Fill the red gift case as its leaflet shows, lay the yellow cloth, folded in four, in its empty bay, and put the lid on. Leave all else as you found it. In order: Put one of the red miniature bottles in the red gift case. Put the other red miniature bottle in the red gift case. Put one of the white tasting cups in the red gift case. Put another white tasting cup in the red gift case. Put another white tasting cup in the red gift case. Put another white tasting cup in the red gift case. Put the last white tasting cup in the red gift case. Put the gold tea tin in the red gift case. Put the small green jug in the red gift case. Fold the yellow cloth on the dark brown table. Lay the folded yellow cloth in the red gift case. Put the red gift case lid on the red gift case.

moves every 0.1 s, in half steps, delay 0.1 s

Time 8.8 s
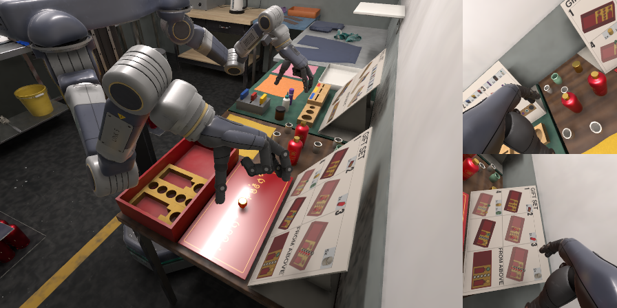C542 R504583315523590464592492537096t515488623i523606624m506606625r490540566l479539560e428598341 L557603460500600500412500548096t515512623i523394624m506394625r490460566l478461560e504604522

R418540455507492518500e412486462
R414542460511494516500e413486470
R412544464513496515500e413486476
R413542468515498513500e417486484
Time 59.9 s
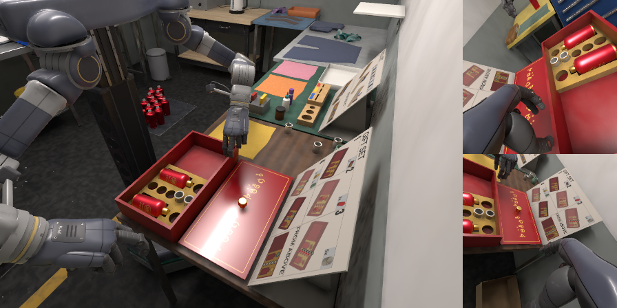C542 R444609300500600500593500536096t515488623i523606624m506606625r490540566l479539560e372590337 L503633407501600499522501598046t515484624i524422625m506422625r490460566l479461560e511603507

L577498573502504500500e486492553
L577498573500504500500e488490547
L577498573500504500500
L577498573502504500500
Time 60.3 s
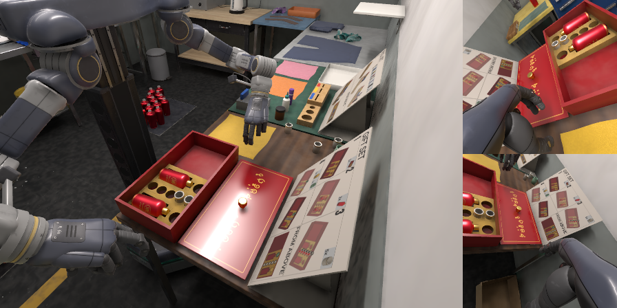C542 R444610300500600500593500536096t515488623i523606624m506606625r490540566l479539560e372590337 L522633425501600499525501597046t515484624i524422625m506422625r490460566l479461560e507601522

L575498573502504500500
L575498573500504500500e499482522
L575498573500504500500e505478518
L577498573502504500500e508478510
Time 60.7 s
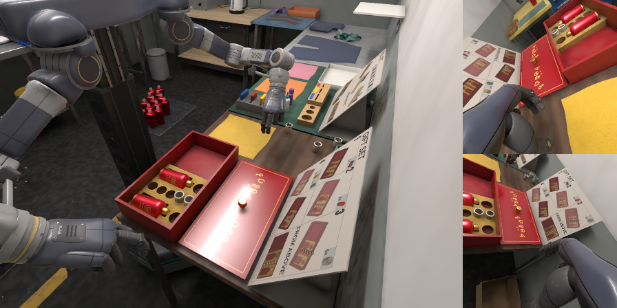C542 R444609300500600500593500536096t515488623i523606624m506606625r490540566l479539560e372590337 L539632441501600499528501596046t515484624i524422625m506422625r490460566l479461560e506597527

L577500573502504502500e512476503
L575502571500504500500e516474499
L573508569500504500500
L556520556502504500500
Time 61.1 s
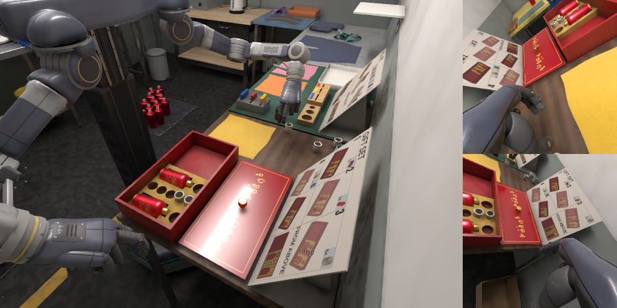C542 R444609300500600500593500536096t515488623i523606624m506606625r490540566l479539560e372590337 L554633454500600499530501595046t515484624i524422625m506422625r490460566l479461560e508594528

L533538533
L515538515
hold
L498502502
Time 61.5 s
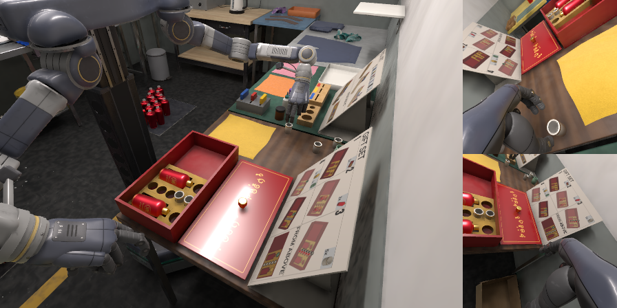C542 R444609300500600500593500536096t515488623i523606624m506606625r490540566l479539560e372590337 L563640463500600500532500595046t515484624i524422625m506422625r490460566l479461560e510593525

hold
hold
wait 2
L496500500
hold
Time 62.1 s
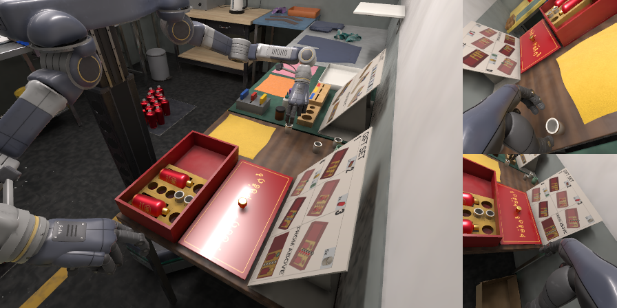C542 R444609300500600500593500536096t515488623i523606624m506606625r490540566l479539560e372590337 L563640463500600500532500595046t515484624i524422625m506422625r490460566l479461560e510593525

hold
hold
L500520500
L500542500t500496500i500504500m500504500
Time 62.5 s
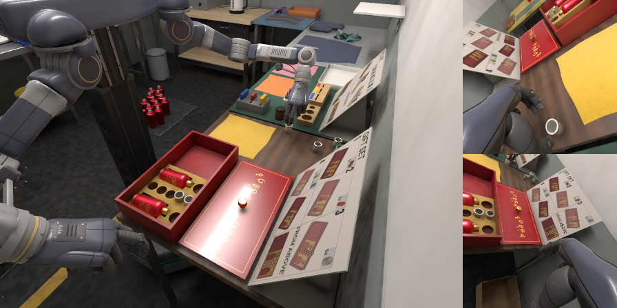C542 R444609300500600500593500536096t515488623i523606624m506606625r490540566l479539560e372590337 L563640463500600500532500595046t515484624i524422625m506422625r490460566l479461560e509593526

L498546500t500495500i499502500m500502500
L498536502t500497500i500503500m500503500e498508496
L498520502t500496500i500503500m500502500
Lt500491498i500506499m500505499r500500497l500499498
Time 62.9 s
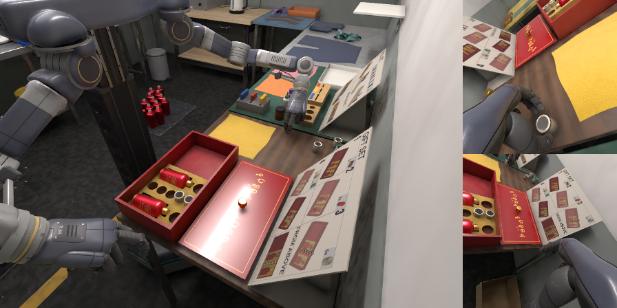C542 R444609300500600500593500536096t515488623i523606624m506606625r490540566l479539560e372590336 L563650462500600500532500595038t515479624i524426625m506426625r490460566l479461560e509597524

Lt500501500i500501500m500501500r501500500l500499500
Lt500498500i500503500m500503500r500500501l500500501
Lt500499501i500504501m500504501
L498500502i500505500
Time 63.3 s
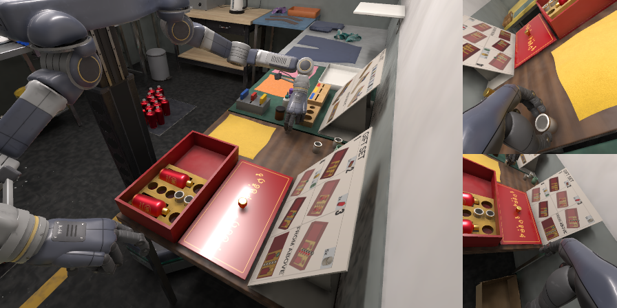C542 R444609300500600500593500536096t515488623i523606624m506606625r490540566l479539560e372590336 L563649462500600500532500595032t515476624i524429625m506429625r490460566l479461560e509597524

Lt500496500i500505500m500505500
Lt500495500i500506500m500505500
Lt499500500i500506500m500505500
Lt500496499i499502499m500502499
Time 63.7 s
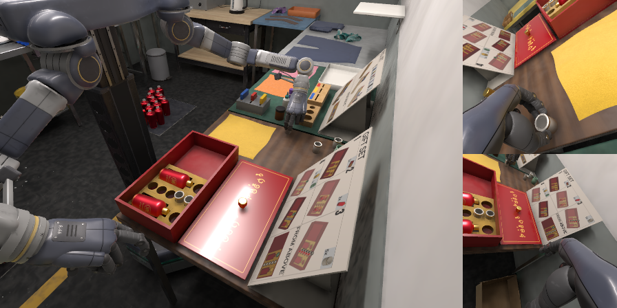C542 R444609300500600500593500536096t515488623i523606624m506606625r490540566l479539560e372590336 L563650463500600500532500595024t515474625i524435626m506434626r490460566l478461560e509597524

Lt501489497i499503498m500503498r500500497l501500498
Lt502482495i499505498m500505497l501500497
Lt502483495i499507498m500506497r500500497
Li499508498m500508497r500500497l501500497
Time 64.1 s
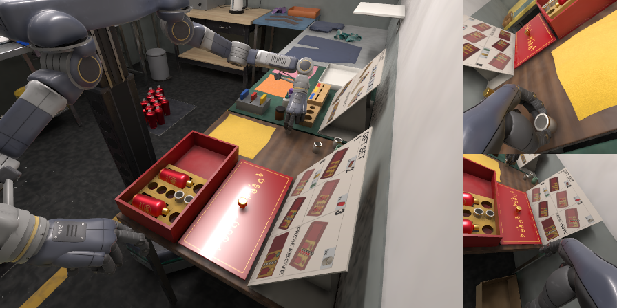C542 R444609300500600500593500536096t515488623i523606624m506606625r490540566l479539560e372590336 L563650463500600500532500595022t515472624i524435625m506434625r490460563l479461557e509597524

Lt501485496r500500497
Lr500500497l501500498
Lr500500497l500500498
hold
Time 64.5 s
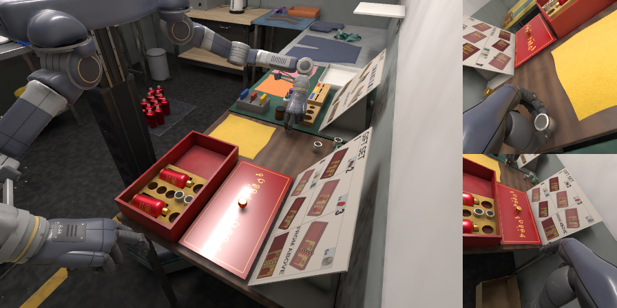C542 R444609300500600500593500536096t515488623i523606624m506606625r490540566l479539560e372590336 L563650463500600500532500595022t515472624i524435625m507435625r490460560l479461554e509597524

L498494500r500499497l500500498
L494468498
L488442493
L469430477r500499499l500499499
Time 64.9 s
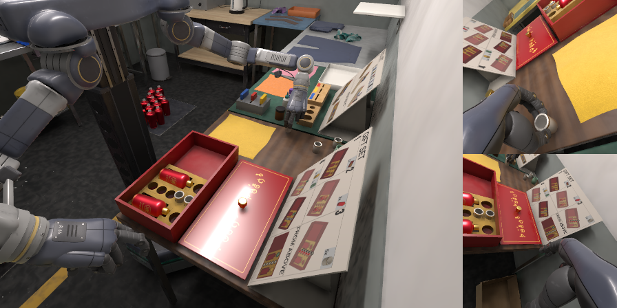C542 R444609300500600500593500536096t515488623i523606624m506606625r490540566l479539560e372590336 L562645462500600500532500595022t515472624i524435625m507435625r490459557l479461553e509596525

L450432462e497488514
L434446449e495496512
L421464439t502485496r499499499l500499499e492508504
L415474434e494512498
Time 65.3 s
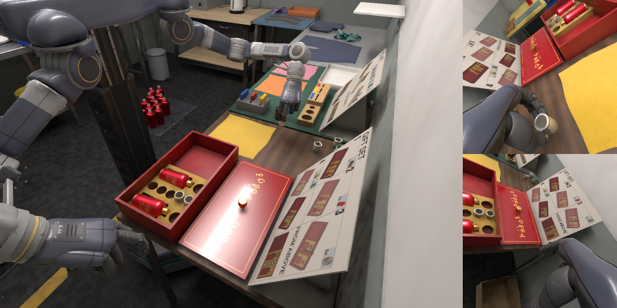C542 R444609300500600500593500536096t515488623i523606624m506606625r490540566l479539560e372590337 L550632452500600500532500595022t515472624i524435625m507435625r490459557l478460552e508594528

L415474432e500510490
L413478434e505508484
L413480434e507508480
L415484434e511506474
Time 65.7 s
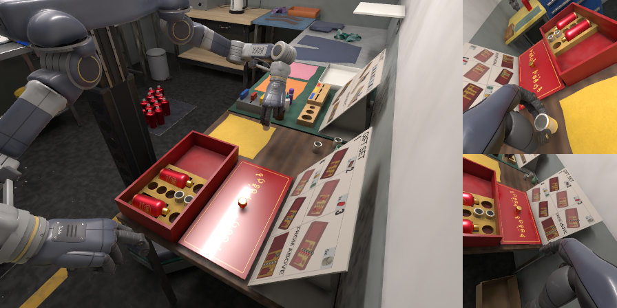C542 R444609300500600500593500536096t515488623i523606624m506606625r490540566l479539560e372590337 L531627437500600501532499595022t516472624i524435625m507435625r490458556l478459551e508596526

L415486432e517502465
L415488432e518502459
L413492434e520502453
L413496434e520502445
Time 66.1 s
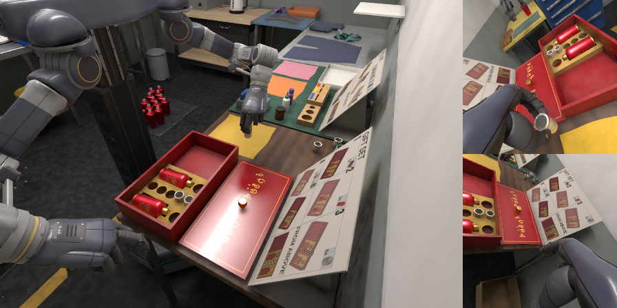C542 R444609300500600500593500536096t515488623i523606624m506606625r490540566l479539560e372590337 L513624421500600500532500595022t516472624i524435625m507435625r490458556l478459551e511597519

L413498434498500500500e519500437
L413500434e517498431
L415504434e515498423
L415506434
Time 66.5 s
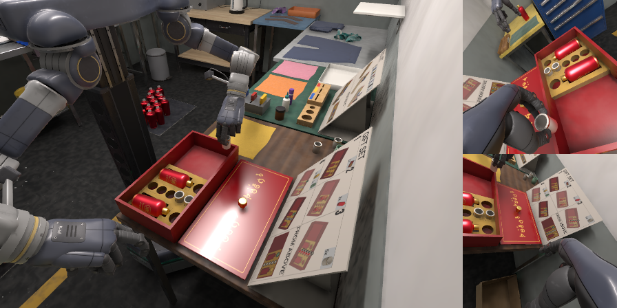C542 R444609300500600500593500536096t515488623i523606624m506606625r490540566l479539560e372590337 L491625404500600500532500595022t516472624i524435625m507435625r490458556l478459551e516596500

L415510434
L415514434
L413516434e490500408
L415516434e482496407
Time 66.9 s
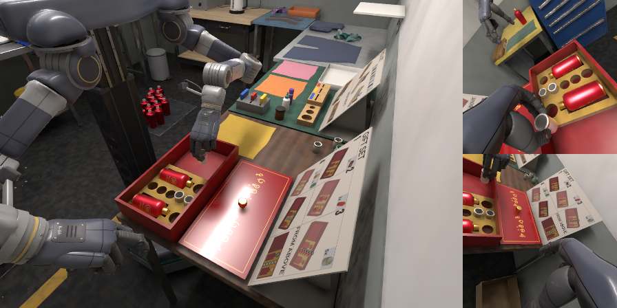C542 R444609300500600500593500536096t515488623i523606624m506606625r490540566l479539560e372590337 L473628388500600500532500595022t516472624i524435625m507435625r490458556l478459551e516596480

L417518436e474500409
L419524437e466504415
L425530443e463506426
L450540462e468512455
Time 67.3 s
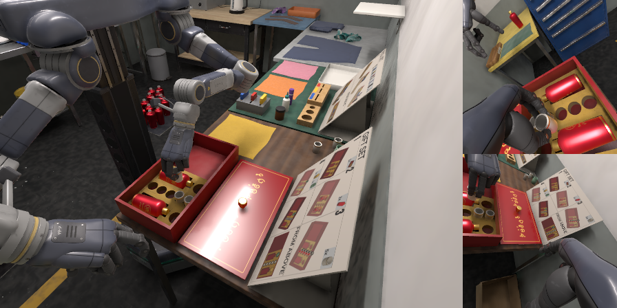C542 R444609300500600500593500536096t515488623i523606624m506606625r490540566l479539560e372590337 L457632375500600500532500595022t516472624i524435625m507435625r490458556l478459551e511596465

L475548483
L494532496
hold
L500500504
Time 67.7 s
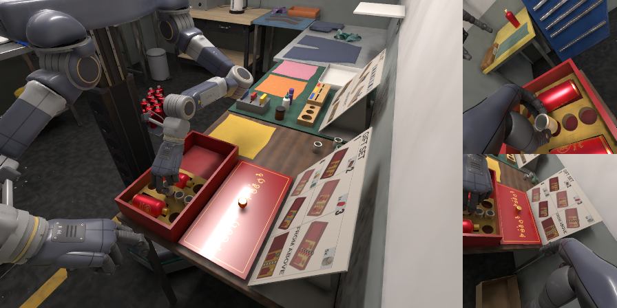C542 R444609300500600500593500536096t515488623i523606624m506606625r490540566l479539560e372590337 L452640371500600500532500595022t516472624i524435625m507435625r490458556l478459551e506599459

hold
hold
L500502504498500500500
L502506504
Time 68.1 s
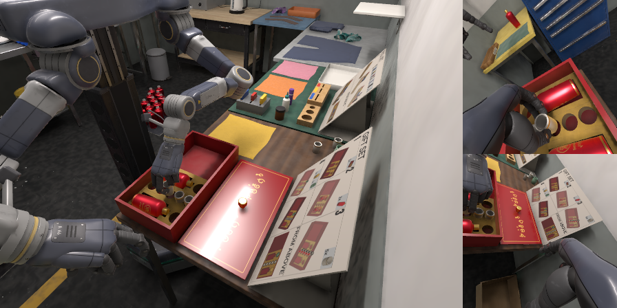C542 R444609299500600500593500536096t515488623i523606624m506606625r490540566l479539560e372590337 L452641371500600499532501595022t516472624i524435625m507435625r490458556l478459551e506600460

L502508504498500500500
L500510504
L500510504
L500510502
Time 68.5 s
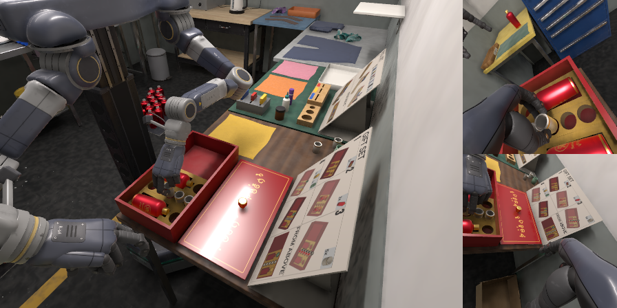C542 R444609300500600500593500536096t515488623i523606624m506606625r490540566l479539560e372590337 L452643372500600499532501595022t516472624i524435625m507435625r490458556l478459551e505601461

L500510502
L498510502
L498510502
L498510502
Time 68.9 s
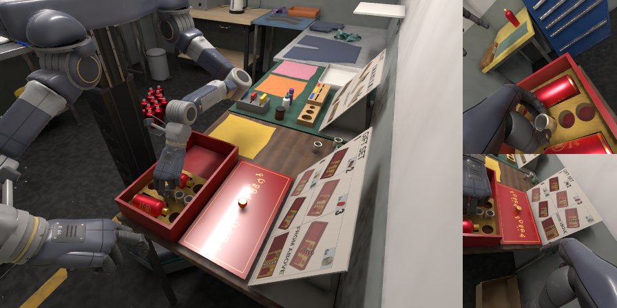C542 R444609300500600500593500536096t515488623i523606624m506606625r490540566l479539560e372590337 L452645371500600499532501595022t516472624i524435625m507435625r490458556l478459551e505602461

L500508504
L500508504t502488497i499506498m499505498r500499500
Lt501496499i500502499m500502499
L500502502t500501500i500499500m500499500r500501500
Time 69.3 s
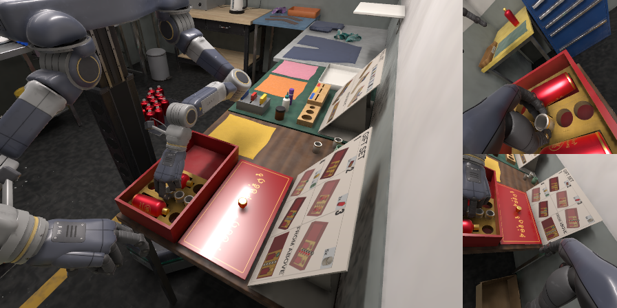C542 R444609300500600500593500536096t515488623i523606624m506606625r490540566l479539560e372590337 L452647372500600499532501595023t516472624i524435625m506434625r490457556l478459551e504604462

Lt500502500i500498500m500498500r500501500
Lt500503500i500497500m500497500
Lt500503500i500497500m500497500
hold
